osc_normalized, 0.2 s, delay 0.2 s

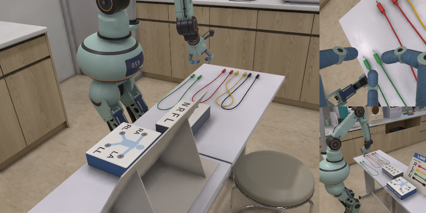R 356 158 843, 1 60 -80, 42 -73 -54, 37, tips 0 -33 136, 20 12 133, -20 12 133. Base. Camera 967 -1180 1417, -48 73 -49, 85 52 -6

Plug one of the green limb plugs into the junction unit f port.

[-0.030, -0.035, -0.107, -0.044, 0.146, -0.198, 0.67, 0.000, 0.017, 0.000, 0.000, 0.000, 0.000, 0.000, 0.000, 0.000, 0.000, 0.000, 0.000]
